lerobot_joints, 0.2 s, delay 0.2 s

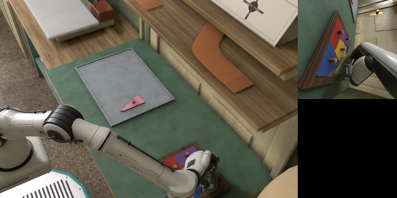R joints 49 57 58 -97 -76 41, 720 -475 842, 63 -25 -73, 38 92 1, 2, tips 24 48 155, 26 81 157, 9 61 102, -14 58 90, -30 56 81. Torso joints 435. Camera 197 -930 1980, 32 60 -73, 88 -47 0
{"j1.pos": 49.5, "j2.pos": 57.1, "j3.pos": 57.7, "j4.pos": -97.5, "j5.pos": -75.9, "j6.pos": 41.2, "grip.pos": 1, "thumb_x.pos": 24.4, "thumb_y.pos": 48.1, "thumb_z.pos": 154.8, "index_x.pos": 25.8, "index_y.pos": 80.7, "index_z.pos": 156.8, "middle_x.pos": 9.2, "middle_y.pos": 61.5, "middle_z.pos": 101.5, "ring_x.pos": -13.8, "ring_y.pos": 57.9, "ring_z.pos": 90.0, "little_x.pos": -30.0, "little_y.pos": 56.4, "little_z.pos": 81.4, "t1.pos": 434.7}

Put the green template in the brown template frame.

{"j1.pos": 49.5, "j2.pos": 57.7, "j3.pos": 57.3, "j4.pos": -97.4, "j5.pos": -76.3, "j6.pos": 41.1, "grip.pos": 0, "thumb_x.pos": 24.6, "thumb_y.pos": 48.9, "thumb_z.pos": 154.2, "index_x.pos": 25.9, "index_y.pos": 79.0, "index_z.pos": 156.0, "middle_x.pos": 9.1, "middle_y.pos": 61.5, "middle_z.pos": 101.5, "ring_x.pos": -13.9, "ring_y.pos": 58.1, "ring_z.pos": 89.8, "little_x.pos": -29.9, "little_y.pos": 56.0, "little_z.pos": 81.8, "t1.pos": 434.7}
